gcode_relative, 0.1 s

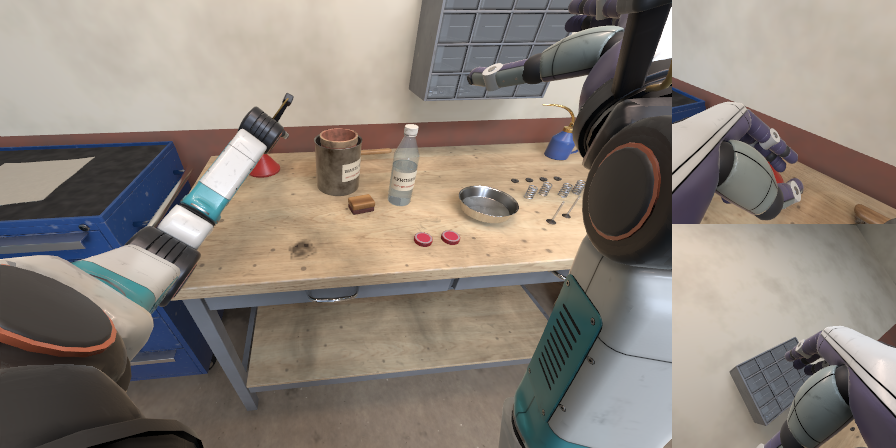R 477 109 426, 53 84 -11, 79 -43 43, 93, tips 15 -10 122, 21 103 119, 4 105 123, -13 105 119, -28 102 98. L 599 661 174, 80 16 -58, 5 -98 -20, 15, tips 15 -32 122, 24 -62 123, 6 -62 123, -9 -32 78, -18 -32 70. Camera 109 55 455, 60 49 -63, 64 -77 0

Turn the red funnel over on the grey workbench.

T1 G91 G1 X0.0 Y-0.1 Z0.0
T2 G91 G1 X-8.4 Y18.0 Z-7.1 A-1.3 B-2.0 C2.4 S15.3
